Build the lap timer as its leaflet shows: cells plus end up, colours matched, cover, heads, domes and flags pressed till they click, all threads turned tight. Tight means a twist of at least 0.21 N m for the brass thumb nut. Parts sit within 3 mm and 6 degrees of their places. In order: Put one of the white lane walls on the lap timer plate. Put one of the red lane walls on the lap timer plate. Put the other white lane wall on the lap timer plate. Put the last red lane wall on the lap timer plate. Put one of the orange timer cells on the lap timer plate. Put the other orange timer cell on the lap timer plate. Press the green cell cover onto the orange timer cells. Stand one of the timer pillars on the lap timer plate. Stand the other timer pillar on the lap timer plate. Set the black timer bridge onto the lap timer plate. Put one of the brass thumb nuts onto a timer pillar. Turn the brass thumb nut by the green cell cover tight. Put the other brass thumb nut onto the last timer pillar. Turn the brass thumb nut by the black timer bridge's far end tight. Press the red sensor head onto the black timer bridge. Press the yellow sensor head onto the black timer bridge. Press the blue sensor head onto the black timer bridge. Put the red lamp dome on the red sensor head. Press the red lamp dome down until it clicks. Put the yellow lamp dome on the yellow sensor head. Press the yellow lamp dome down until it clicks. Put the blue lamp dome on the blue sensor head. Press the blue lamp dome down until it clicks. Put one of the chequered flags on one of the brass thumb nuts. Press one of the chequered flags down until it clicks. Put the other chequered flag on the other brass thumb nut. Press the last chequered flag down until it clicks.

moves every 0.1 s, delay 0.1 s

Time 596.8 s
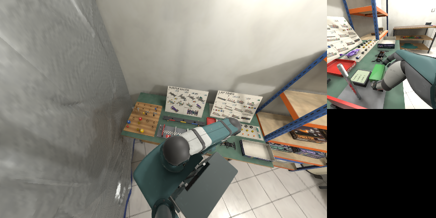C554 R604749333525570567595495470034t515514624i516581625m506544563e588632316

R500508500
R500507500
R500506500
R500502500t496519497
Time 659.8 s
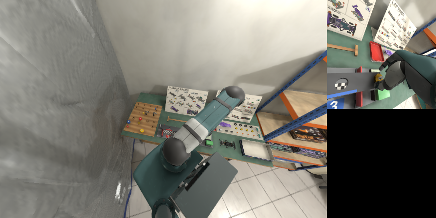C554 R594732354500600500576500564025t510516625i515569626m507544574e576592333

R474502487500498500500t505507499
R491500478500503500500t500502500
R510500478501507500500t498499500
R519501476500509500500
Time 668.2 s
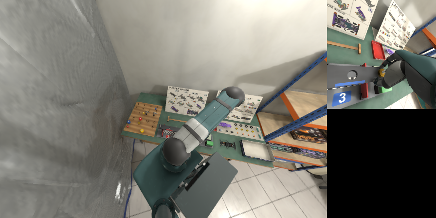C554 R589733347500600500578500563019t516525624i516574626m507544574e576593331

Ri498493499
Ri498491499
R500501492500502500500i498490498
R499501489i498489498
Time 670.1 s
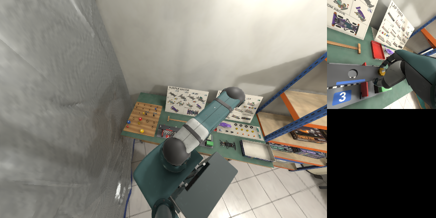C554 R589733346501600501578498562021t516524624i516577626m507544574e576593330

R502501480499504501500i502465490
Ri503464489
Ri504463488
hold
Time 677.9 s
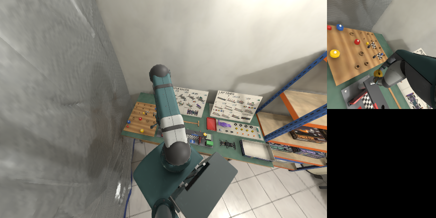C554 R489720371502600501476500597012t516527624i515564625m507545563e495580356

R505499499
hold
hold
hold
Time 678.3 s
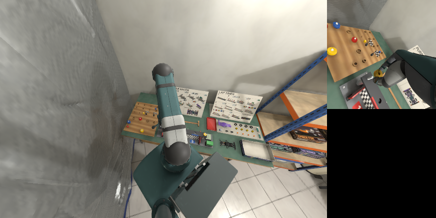C554 R492719370502600501478500598012t516527624i515564625m507545563e498579356

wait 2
R500506501
R501511501501501500500
R501514501502500500500
R501514500502500500500
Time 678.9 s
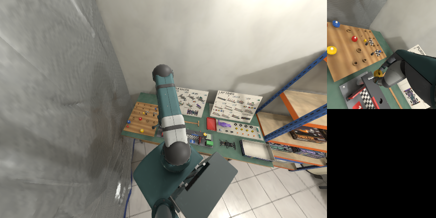C554 R492723371502600502479499598012t516527624i515564625m507545563e498584358

R500512500
R500508500
R500505499
hold
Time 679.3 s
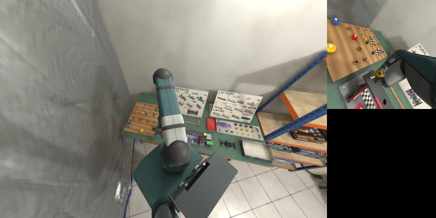C554 R492727371502600503478497598012t515527624i515563625m507545563e498588360

hold
hold
R500504500
R500509500
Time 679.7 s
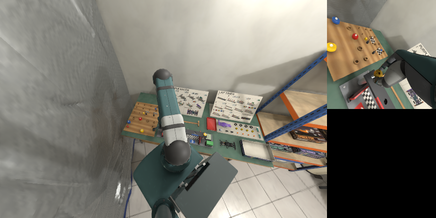C554 R492728371502600503478497598012t516527624i515563625m507545563e497590361

R500511500
R500509500
R500505500
R500502500
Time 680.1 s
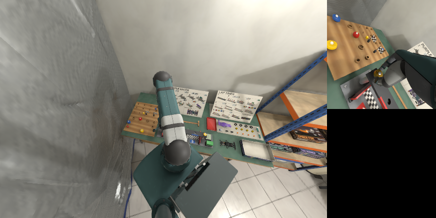C554 R492732370502600503478498598012t516527624i515563625m507545563e497594361

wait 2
Rt500510498i501491498
Rt500504499i500497499
R500499500t500499500i500501500
Rt500497500i500503500
Rt500497500i500503500
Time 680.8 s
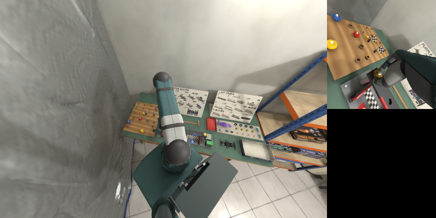C554 R492732371502600503478497598014t516526624i515564625m507545563e497594362

hold
Rt499500500i500503500m500499503
Rm500499506
R503500499500501500500m499498507
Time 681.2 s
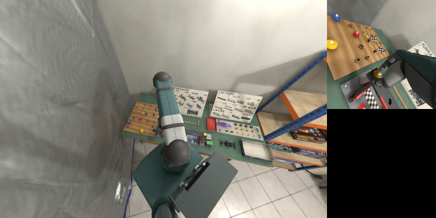C554 R492732371502600503478498598018t515523624i515568625m507544565e497594362

R515500494500505500500t500501500m499500506
R526500492499509501500m500500502
R516500510m500500502
R499500528m500500502
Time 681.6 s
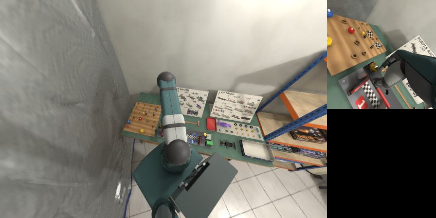C554 R499732369501600502487498599017t515524624i515569626m506543571e502595363

R483499518499497500500
R474499499499494501500m500500502
R470499493499492501500
R469500493499492501500t511502501
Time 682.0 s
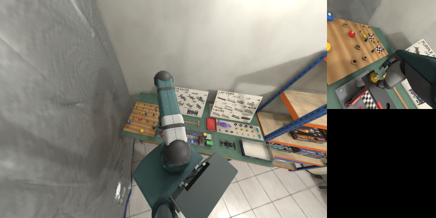C554 R491732374501600501481499598021t503520624i515569626m506543573e498593361

R482500483500495501500t515509500
R500501472500499500500t509511499
R516501482500504501500t501503500
R525501500500508500500t498500500
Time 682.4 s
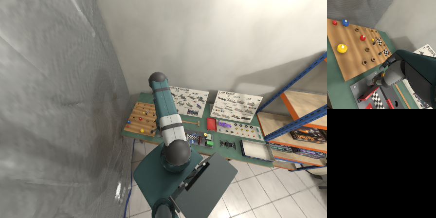C554 R488732366500600500476500597015t518526624i515569626m506543574e492594360

R530501506500510500500
R533501505499510500500t498499500i499494499
R520499517499506500500i500492499
R500498530500501500500i500497500
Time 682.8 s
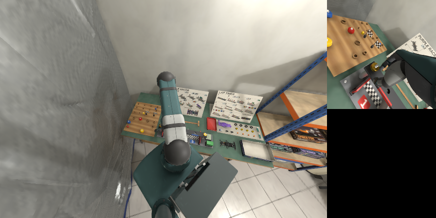C554 R499732369500600500489500599016t516525624i515570625m506543574e502595362

R483499519500495499500i499500500
R474500499500492499500i500501500
R471500493500491500500
R470500493500492500500t511501501
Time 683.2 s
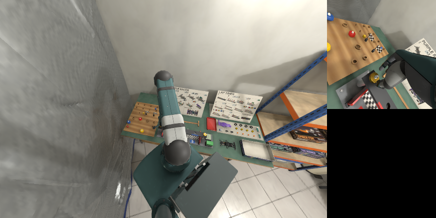C554 R491732374500600500481500598021t503520624i515569625m506543574e498592361

R481500483501495501500t516509500
R499501472t510511499
R516501482500503500500t501503500
R525501500500508500500t498500500
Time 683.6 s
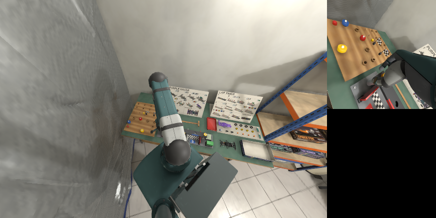C554 R488732366500600500476500597015t519526624i515569625m506543574e492594360

R530501505500510500500t497499500
R533501505499511500500t498499500i499495499
R520500517i499492499
R500499530500500500500i499497500
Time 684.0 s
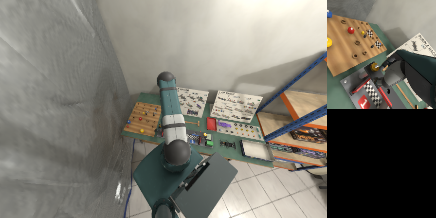C554 R499733369500600500490500599017t516525624i515570625m506543574e502595362

R484499519500495499500i500499500
R474499499500492500500
R470499493500491500500
R470500493500491500500t511502501
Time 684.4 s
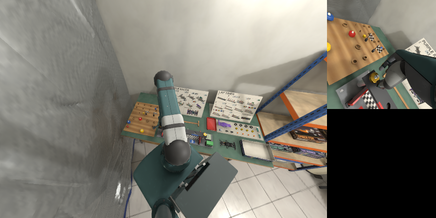C554 R489732373500600499479501598024t504516624i515568625m506543574e495593361

R482500483t515510500i500501500
R500501472t509511499
R516501482501504501500t501503499
R524501500501508501500t497499500
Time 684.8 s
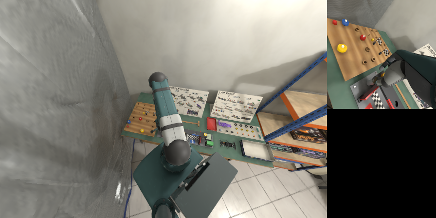C554 R488732366500600500476500597015t519526624i515569625m506543574e492594360

R529501505500510500500
R533501505499510499500i499495499
R521500517499506500500i499492499
R501498530500501500500
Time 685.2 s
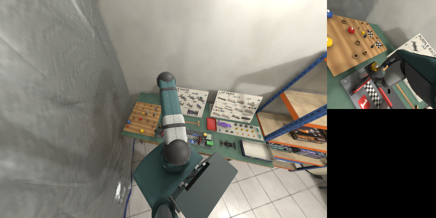C554 R499733369500600500489500599017t515525624i515570625m506543574e502595362

R483499519500496500500i500499500
R474500500500492500500
R471500493500491500500i500501500
R470500493500491500500t511502501
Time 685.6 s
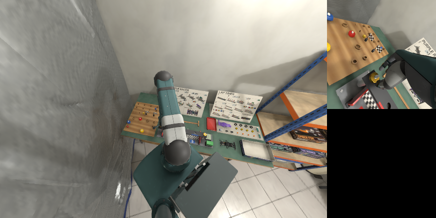C554 R491733374500600500482500598021t504520624i515569625m506543574e498593361

R481500483501494500500t515509500
R499501472t509511499
R516501482500504501500t501503500
R525500500500508501500t497500500
